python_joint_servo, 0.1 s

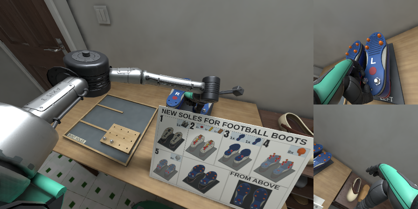R joints -2 128 37 88 117 -77 21, 480 -335 551, 0 0 -100, 100 0 0, 96, tips 15 -12 123, 21 106 124, 4 106 125, -13 107 122, -28 104 102. L joints 93 19 -101 93 50 -83 102, 544 8 133, 0 -2 -100, -93 -37 0, 14, tips 17 -27 106, 17 -67 107, 6 -43 74, -10 -41 65, -21 -39 59. Torso joints 258. Base. Head 20 39. Camera 128 29 554, 66 27 -71, 34 -94 -4
right.servo_j([-0.031, 2.238, 0.642, 1.538, 2.047, -1.352, 0.359])
right.gripper.move(0.096)
right.move_thumb(0.015, -0.012, 0.123)
right.move_index(0.021, 0.106, 0.124)
right.move_middle(0.004, 0.106, 0.125)
right.move_ring(-0.013, 0.107, 0.122)
right.move_little(-0.028, 0.104, 0.102)
left.servo_j([1.630, 0.329, -1.763, 1.617, 0.869, -1.457, 1.787])
left.gripper.move(0.014)
left.move_thumb(0.017, -0.027, 0.106)
left.move_index(0.017, -0.067, 0.107)
left.move_middle(0.006, -0.043, 0.074)
left.move_ring(-0.010, -0.041, 0.065)
left.move_little(-0.021, -0.039, 0.059)
torso.move(0.258)
base.move(0.000, 0.000, 0.000)
head.move(0.349, 0.681)

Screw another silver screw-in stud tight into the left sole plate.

right.servo_j([-0.032, 2.238, 0.642, 1.539, 2.047, -1.351, 0.360])
left.servo_j([1.583, 0.189, -1.709, 1.444, 0.919, -1.698, 2.041])
left.gripper.move(0.010)
left.move_thumb(0.017, -0.030, 0.106)
left.move_index(0.018, -0.063, 0.107)
left.move_middle(0.006, -0.044, 0.074)
left.move_ring(-0.010, -0.040, 0.066)
